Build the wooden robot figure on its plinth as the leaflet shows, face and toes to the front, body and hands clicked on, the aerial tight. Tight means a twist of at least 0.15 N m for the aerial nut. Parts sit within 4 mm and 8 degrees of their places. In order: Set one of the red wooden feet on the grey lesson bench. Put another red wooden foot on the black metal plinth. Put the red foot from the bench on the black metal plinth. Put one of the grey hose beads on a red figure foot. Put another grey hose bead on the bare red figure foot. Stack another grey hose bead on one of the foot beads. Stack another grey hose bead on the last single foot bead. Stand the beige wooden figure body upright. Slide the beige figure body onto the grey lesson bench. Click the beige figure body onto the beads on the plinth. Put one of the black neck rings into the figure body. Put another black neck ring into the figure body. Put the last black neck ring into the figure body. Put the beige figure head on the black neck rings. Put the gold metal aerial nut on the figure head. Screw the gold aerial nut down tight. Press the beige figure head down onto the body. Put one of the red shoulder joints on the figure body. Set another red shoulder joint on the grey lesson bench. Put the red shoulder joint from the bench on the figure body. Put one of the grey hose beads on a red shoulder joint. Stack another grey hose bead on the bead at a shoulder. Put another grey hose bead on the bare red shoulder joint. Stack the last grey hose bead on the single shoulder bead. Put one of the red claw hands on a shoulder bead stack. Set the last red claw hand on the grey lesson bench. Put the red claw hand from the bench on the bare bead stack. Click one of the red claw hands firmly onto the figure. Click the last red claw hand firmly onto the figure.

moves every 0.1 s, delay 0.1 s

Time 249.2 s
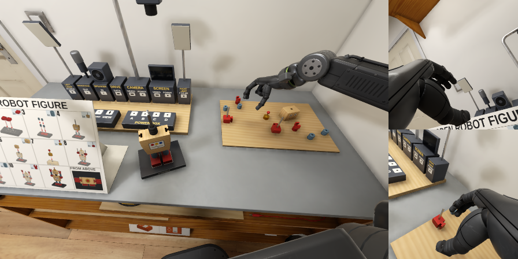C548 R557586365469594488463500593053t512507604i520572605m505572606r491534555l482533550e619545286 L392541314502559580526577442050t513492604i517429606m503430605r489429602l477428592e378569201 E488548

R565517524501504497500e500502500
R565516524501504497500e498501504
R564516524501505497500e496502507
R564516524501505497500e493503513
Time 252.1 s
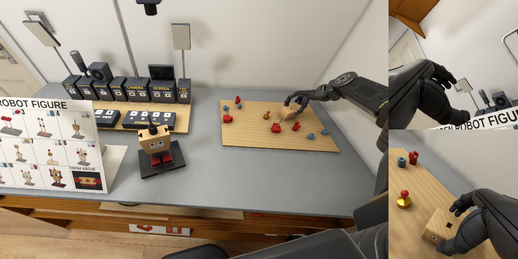C548 R612614387475597493476500597053t512507604i520572605m505572606r491534556l482533550e609556300 L392541314502559580526577442050t513492604i517429606m503430605r489429602l477428592e378569201 E488548

hold
R500500499
hold
hold
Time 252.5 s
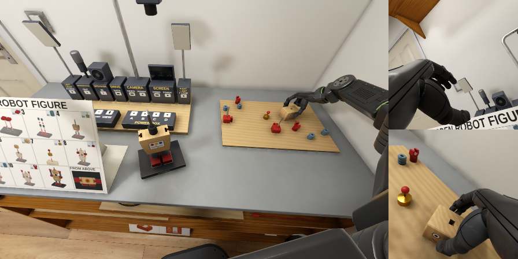C548 R612616387475597493476500597053t512507604i520572605m505572606r491534556l482533550e609557300 L392541314502559580526577442050t513492604i517429606m503430605r489429602l477428592e378569201 E488548

hold
Rt500505500i500495500m500495500
hold
Rt500505500m500495500
Rt500504500i500495500m500495500
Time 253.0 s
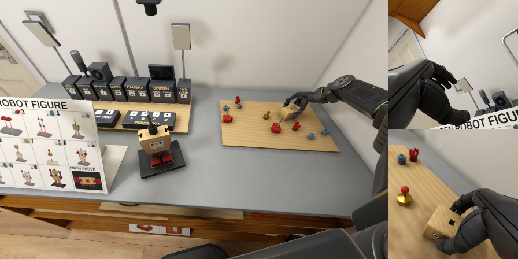C548 R612616387475597493476500597046t512510605i520569605m505569606r491534556l482533550e609557300 L392541314502559580526577442050t513492604i517429606m503430605r489429602l477428592e378569201 E488548

Rt500504500i500495500m500494500
Rt500499500i500495500m500499500
Rt501505500i500498500m500497499
Rt501516498i500495499m500494498r500500498l501500498
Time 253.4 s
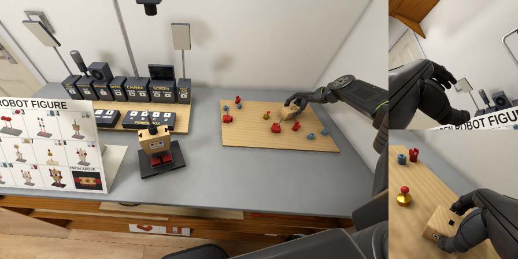C548 R612616387475597493476500597041t512511605i520565606m505565606r491534556l482533550e609557300 L392541314502559580526577442050t513492604i517429606m503430605r489429602l477428592e378569201 E488548

Rt502525495i499491498m500490497
Rt502525494i499489498m499489497r500500497
R499494499t502525493i499487497m499486496l501500498
R499487499t502525494r500500498
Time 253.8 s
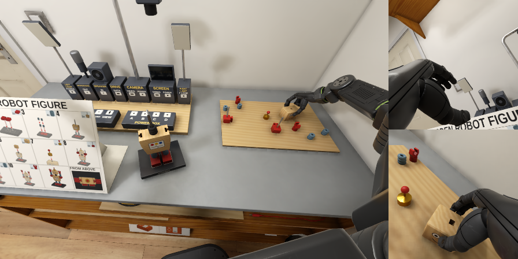C548 R612616387475597493476500597038t513514605i520565605m505565605r492534553l482533548e609557300 L392541314502559580526577442050t513492604i517429606m503430605r489429602l477428592e378569201 E488548

R495477497r500500498l501500498
R486467493m500487496r500500498l500500498
R474463488
R459462482i499488498r500500498l500500498
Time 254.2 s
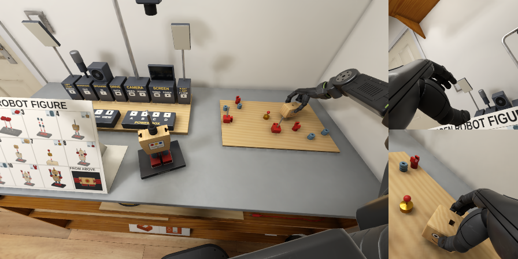C548 R610609386475597493476501597038t513513605i520564605m505564605r492533551l482533545e611554298 L392541314502559580526577442050t513492604i517429606m503430605r489429602l477428592e378569201 E488548

R449465478
R443467476e516488473
R441468475r500501499l500501499e511488480
R440469475
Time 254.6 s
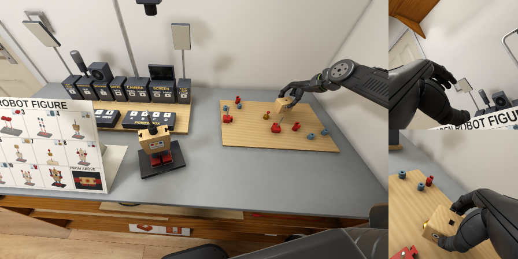C548 R594598380476597494476500597038t513513605i520564605m506564605r492533549l482533544e618548288 L392541314502559580526577442050t513492604i517429606m503430605r489429602l477428592e378569201 E488548

R440469475
R440469475
R441469475r500501499l500501500
R441469475
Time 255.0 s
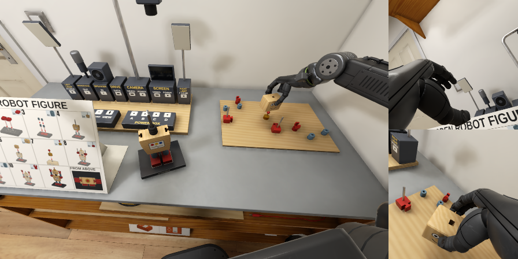C548 R574588373475597494476500597038t513513605i520564605m506564605r492534548l482534543e620546284 L392541314502559580526577442050t513492604i517429606m503430605r489429602l477428592e378569201 E488548

R441469475
R440469475
R441469476e489483515
R441469475r499501499l500501499e486479517
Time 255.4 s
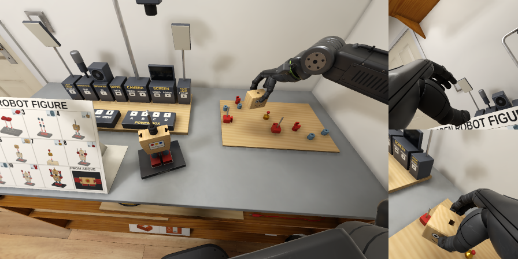C548 R555578365475597494476500597038t513513605i520564605m506564605r492535548l482535543e619543285 L392541314502559580526577442050t513492604i517429606m503430605r489429602l477428592e378569201 E488548

R442470476e483476519
R443470476e481475520
R450474478e480476519
R460479482
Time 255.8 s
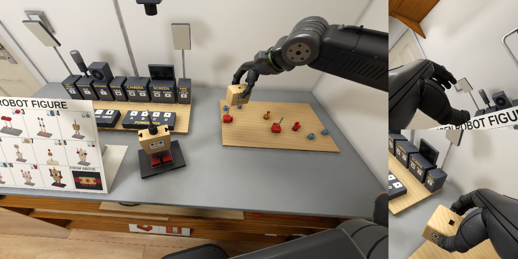C548 R536569357475597494476500597038t513513605i520564605m506564605r491536547l481536542e614535291 L392541314502559580526577442050t513492604i517429606m503430605r489429602l477428592e378569202 E488548

R473485487
hold
R495496497
hold
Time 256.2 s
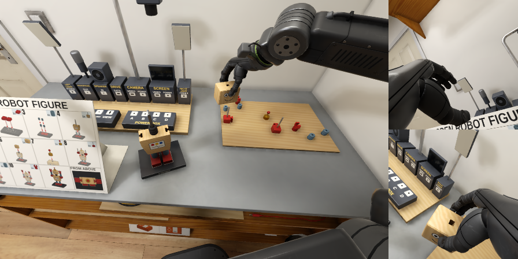C548 R527564354475597493476500597038t513513605i520564605m506564605r491536547l481536542e609530296 L392541314502559580526577442050t513492604i517429606m503430605r489429602l477428592e379569201 E488548

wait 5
R502499499
hold
hold
hold
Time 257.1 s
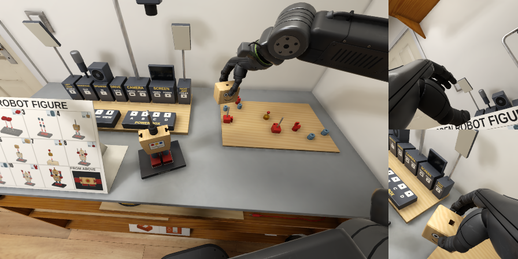C548 R527564354475597493476500597038t513513605i520564605m506564605r491536547l481536542e609530296 L392541314502559580526577442050t513492604i517429606m503430605r489429602l477428592e378569201 E488548

hold
B501503499
B503512495
B506526490
B509539485
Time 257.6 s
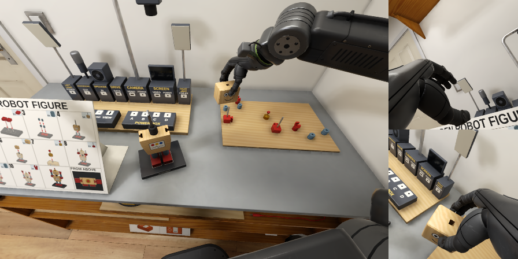C548 R527564354475596493476500597038t513513605i520564605m506564605r491536547l481536542e608530296 L391541314502559580525578442050t513492604i517429606m503430605r489429602l477428592e377569201 E488548

B511550481
B513557478
B514561476
B515561475
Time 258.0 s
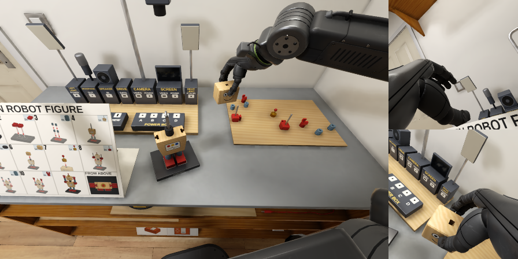C548 R527564354475597493476500597038t513513605i520564605m506564605r491536547l481536542e609530296 L391541314502559580526577442050t513492604i517429606m503430605r489429602l477428592e378569201 E488548

B514559477
B512552479
B510543483
B507531488
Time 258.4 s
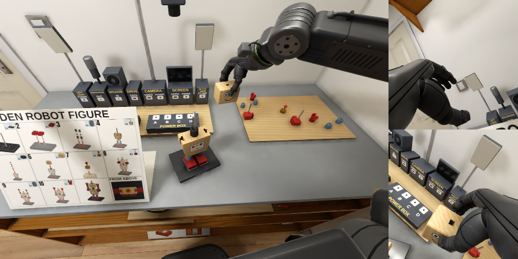C548 R527564354475597493476500597038t513513605i520564605m506564605r491536547l481536542e610530296 L392542314502559580526577442050t513492604i517429606m503430605r489429602l477428592e379569201 E488548

B504518494
hold
hold
hold
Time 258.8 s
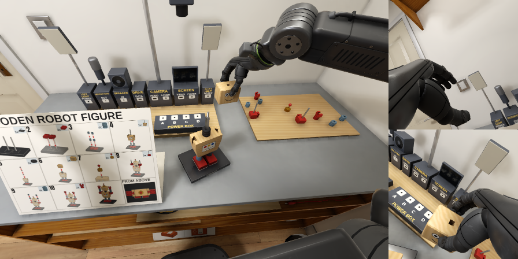C548 R528564354475597493476500597038t513513605i520564605m506564605r491536547l481536542e611530295 L392541314502559580526577442050t513492604i517429606m503430605r489429602l477428592e380569202 E488548

hold
hold
hold
hold
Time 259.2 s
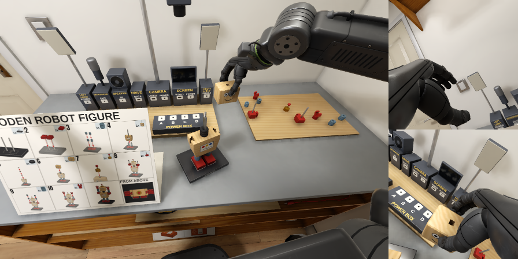C548 R527564354475597493476500597038t513513605i520564605m506564605r491536547l481536542e609530296 L392541314502559580526577442050t513492604i517429606m503430605r489429602l477428592e378569201 E488548

hold
R495493492500498500500
R486486485500496500500
R475476474500492500500
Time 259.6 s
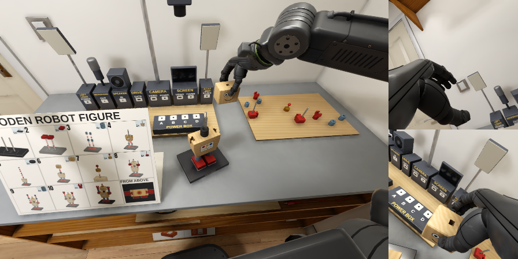C548 R527564353475597493475500597038t513513605i520564605m506564605r491536547l481536542e609530296 L392541314502559580526577442050t513492604i517429606m503430605r489429602l477428592e378569201 E488548

R468470467500490500500
R464466462500488500500
R463467462500488500500e481475506
R469478467500490500500
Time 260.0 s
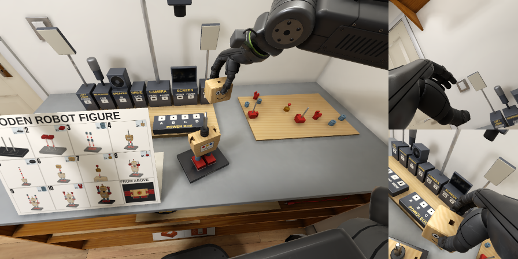C548 R517555344476597491466500594038t513513605i520564605m506564605r491536547l481536542e606525297 L392541314502559580526577442050t513492604i517429606m503430605r489429602l477428592e378569201 E488548

R477490475500493500500
R488499485t501526493m500488497
R495500493
hold
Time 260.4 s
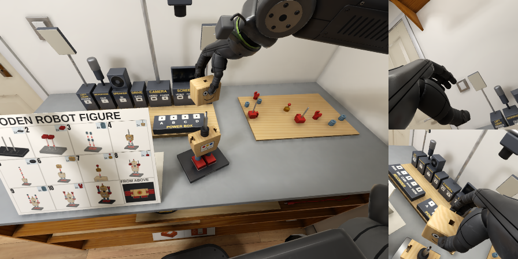C548 R508550335477597489458500591038t513513605i520564605m506564605r491536547l481536542e601520299 L392541314502559580526577442050t513492604i517429606m503430605r489429602l477428592e379569202 E488548

hold
hold
R504504492
R507509486500501499500
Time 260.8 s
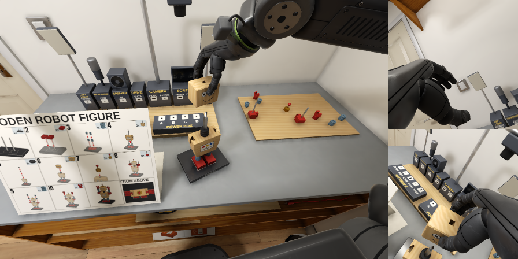C548 R508550335477597489457500590038t512514604i520564605m506565606r491536547l481536542e601520299 L392541314502559580526577442050t513492604i517429606m503430605r489429602l477428592e379569201 E488548

R508513484500502499500
R507514487
R504515492
R502514496
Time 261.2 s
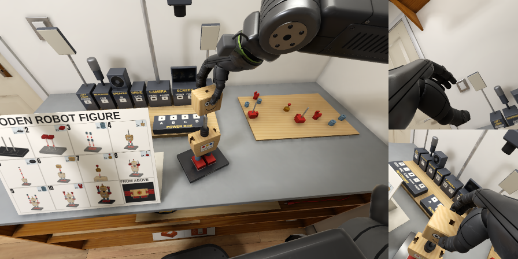C548 R510555331478597489459500591038t512514604i520564605m506565606r491536547l481536542e603521298 L392541314502559580526577442050t513492604i517429606m503430605r489429602l477428592e378569202 E488548

R501514498t503525494m499487496
R501513499
R501513499
R501514499500501500500
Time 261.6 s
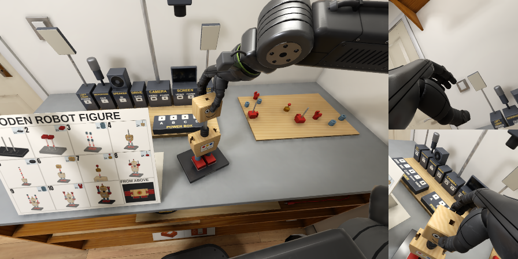C548 R510559330478597489459501591038t512513604i520564605m506564606r491536547l481536542e604523298 L392541314502559580526577442050t513492604i517429606m503430605r489429602l477428592e379569201 E488548

R501521499
R501529499e499508504
R501531499e500508504
R501527499
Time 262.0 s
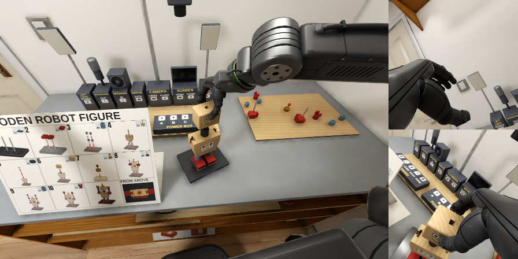C548 R510567330478597489460501592038t512513604i520564605m506564606r491536547l481536542e604525299 L392541314502559580526577442050t513492604i517429606m503430605r489429602l477428592e379569201 E488548

R501517499
hold
hold
hold
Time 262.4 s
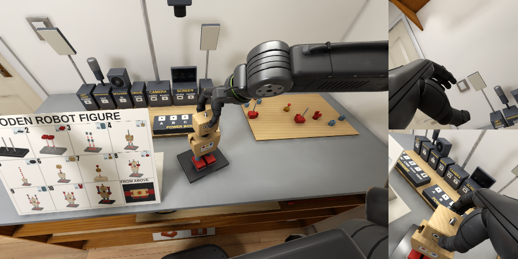C548 R510573330478597489460501591038t513513604i520564605m506564605r491536547l481536542e604528300 L392541314502559580526577442050t513492604i517429606m503430605r489429602l477428592e379569201 E488548

hold
Rt502519496i499491499m499490498
Rt501507499i500497499m500497499
Rt500499500i500501500m500501500
Rt500499500i500501500m500501500
Rt500499500i500502500m500502500
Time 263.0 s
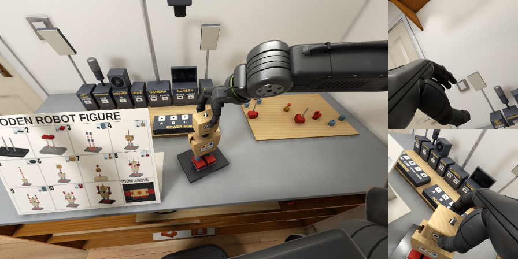C548 R510573330478597489460501591042t513511604i520566605m506566606r491536547l481536542e604528300 L392541314502559580526577442050t513492604i517429606m503430605r489429602l477428592e379569202 E488548

Rt500498500i500502500m500502500
Rt500495500i500505500m500505500r500499501l500499501
Rt500496500i500503500m500503500l500498502
Rt500499500r500499505l501498505
Rr500499504l501499503
